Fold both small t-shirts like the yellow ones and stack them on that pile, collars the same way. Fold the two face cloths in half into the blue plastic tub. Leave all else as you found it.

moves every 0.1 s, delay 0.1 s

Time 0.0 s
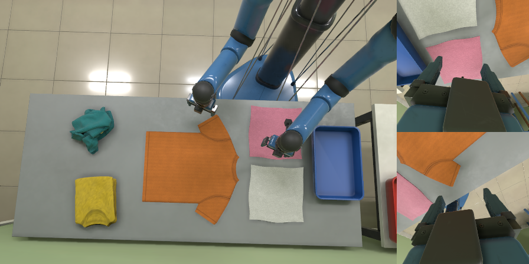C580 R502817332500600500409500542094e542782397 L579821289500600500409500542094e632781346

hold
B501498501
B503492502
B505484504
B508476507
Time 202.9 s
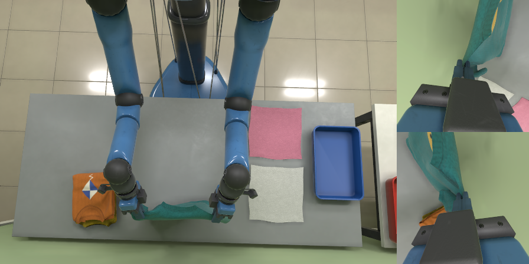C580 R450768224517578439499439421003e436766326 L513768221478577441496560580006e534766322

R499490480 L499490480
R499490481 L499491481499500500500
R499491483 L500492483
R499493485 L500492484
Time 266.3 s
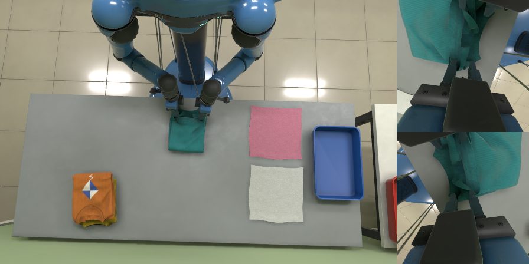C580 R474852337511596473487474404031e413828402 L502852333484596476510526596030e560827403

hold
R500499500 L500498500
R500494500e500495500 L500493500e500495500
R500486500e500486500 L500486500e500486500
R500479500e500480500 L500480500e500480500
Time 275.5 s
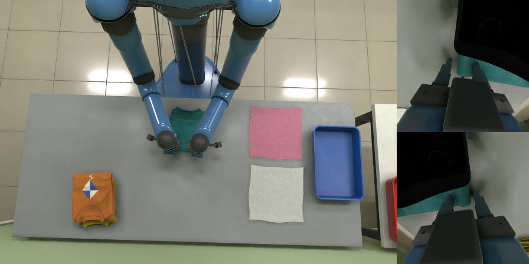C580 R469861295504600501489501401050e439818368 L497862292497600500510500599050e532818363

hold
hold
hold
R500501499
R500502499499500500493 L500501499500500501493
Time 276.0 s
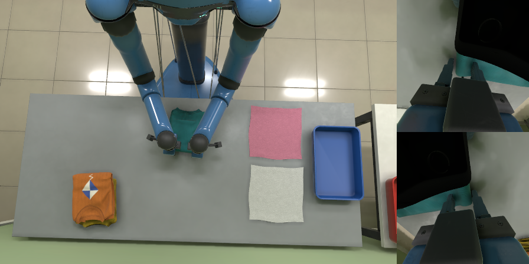C580 R469861296504600501489501401043e439818368 L497862292497600500510500599043e532818363

hold
L500502499499500500497
hold
L500501500
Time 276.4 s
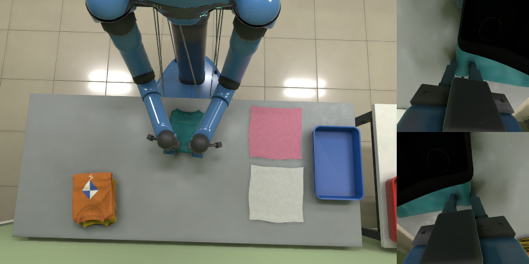C580 R469861295504600500489500401036e439818369 L497862292496600500510500599034e533818363

R500502500
L500502499
R500502499
L500502499500500500503
R500502500
R500502500500500500492 L500501499500500500495
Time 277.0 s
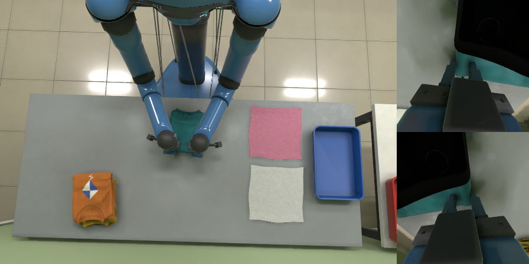C580 R469862295504600500489500401036e439818369 L497862292496600500510500599034e533818363

hold
R500503499 L500502500
hold
R500502500
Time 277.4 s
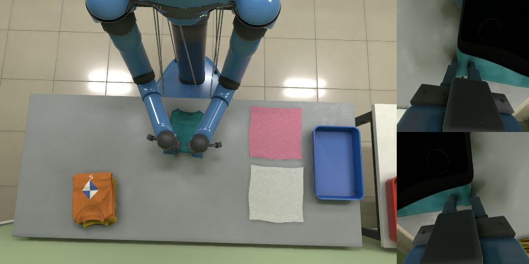C580 R469862295504600500489501401036e439818368 L497862292496600500510500599029e532818363

L500502499500500500497
hold
hold
R500502499500500501493 L500502499499500500495
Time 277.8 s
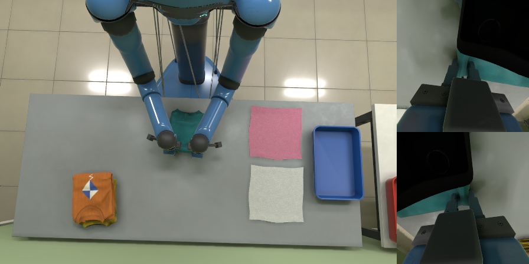C580 R469862296504600500489501401029e439818369 L497861292496600501510500599027e532818363

R500503499
R500503499500500500491 L500502499500500500492
hold
R500503500500500500493 L500503500500500500492
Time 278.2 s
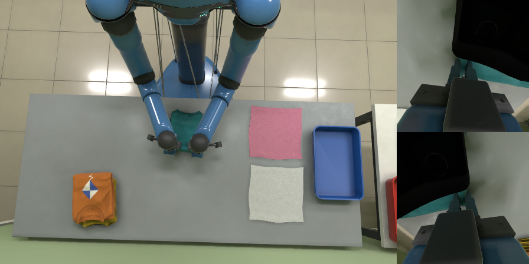C580 R469862295503600500489501401015e439818368 L497861292496600500510500599015e532818363

hold
R499503500500500500495 L500502500500500500495
R499503500500500500495 L500502500500500500495
hold
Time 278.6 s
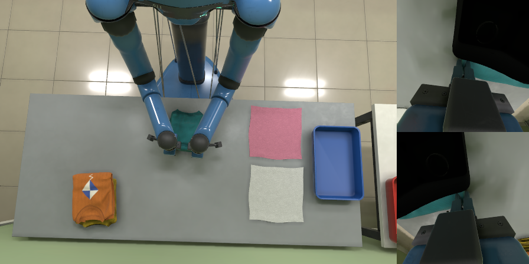C580 R469862295503600500489501401008e439818368 L497861292496600500510501599008e533818363

hold
hold
hold
L500503500
hold
L500502500
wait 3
R499498501499500500500 L500497501499500500500
R499493502497500501500 L500492501498500500500
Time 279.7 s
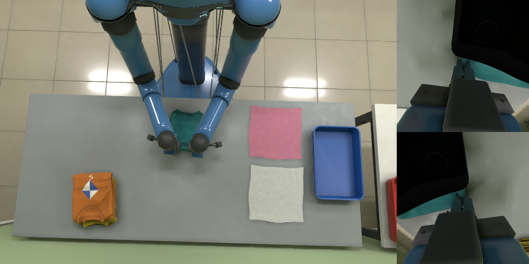C580 R469861295504600500489500401008e439818368 L497861292496600499510501599007e533818363

R499488502496500501500 L500487502497501500500
R500482502495500500500 L500482502496501500500
R500478503493500500500 L500478503494500501500
R500476503491500500500 L500476503492499501500
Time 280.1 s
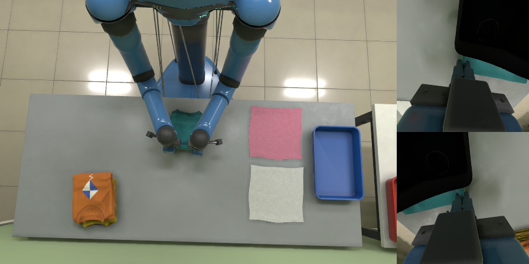C580 R469854296503600491490491401008e438819372 L497853293495600492510508599007e534818366

R500475502490499500500 L500475503490499502500
R500474502489499500500 L500474502489500502500
R501473501488500499500 L501473501488499502500
R500474500488499499500 L500474501488499502500
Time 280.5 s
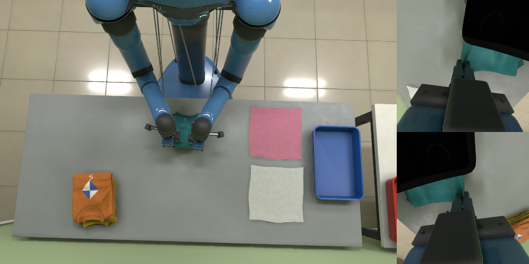C580 R469843297504597477490477403008e436819376 L497843294493597478509522597007e535819370

R500475498488499499500 L500475499488499501500
R500477496489499499500 L500476497489498501500
R500479494490499499500 L500479495490498501500
R500481494492498499500 L500482495492498500500
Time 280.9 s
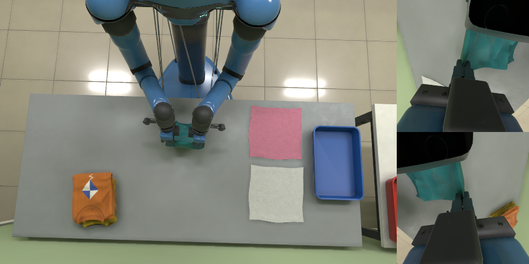C580 R469832296506591460491461409008e435820380 L497832293492592461506539592007e537819375

R499484494493498499500 L500485495493498500500
R499488495494499500500 L500488496494499500500
R500493497 L500493498
R500498499499500500500 L500498500499500500500
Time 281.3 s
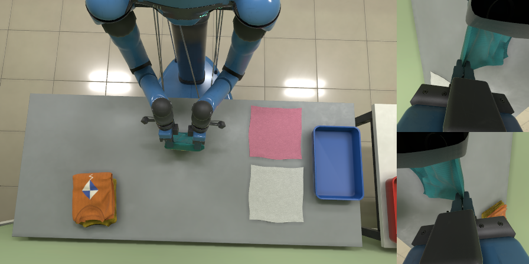C580 R469826293507587452493452413008e434820381 L497826292492588453504548588007e537820375

R500500500 L500500500
hold
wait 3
R500501500
hold
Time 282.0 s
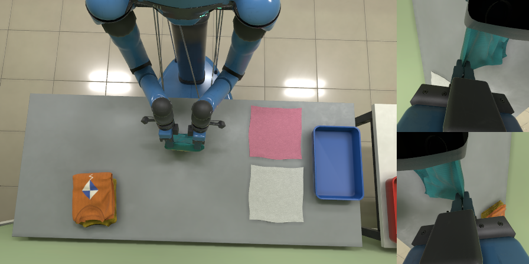C580 R469826293507587451493452413008e434820381 L497826292492588452504548588007e537820375

hold
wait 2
R500497500 L500497500
R500493500e500493500 L500492500e500493500
R500487500e499485502 L500486500e501485501
